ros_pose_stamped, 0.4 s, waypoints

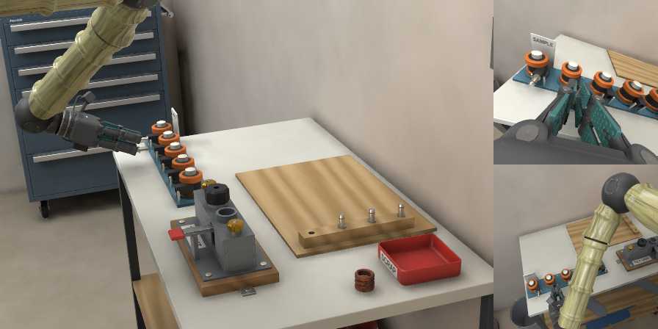R 569 179 61, 90 -3 -43, -4 -100 0, 10. Camera 311 -1546 686, 28 88 -38, 95 -32 -6
pose: {position: {x: 0.5686, y: 0.1792, z: 0.0606}, orientation: {x: 0.846, y: -0.015, z: 0.533, w: 0.010}}
gripper: {position: 0.0096}

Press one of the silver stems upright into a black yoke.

pose: {position: {x: 0.5867, y: 0.1794, z: 0.0526}, orientation: {x: 0.846, y: -0.015, z: 0.533, w: 0.010}}
gripper: {position: 0.0004}
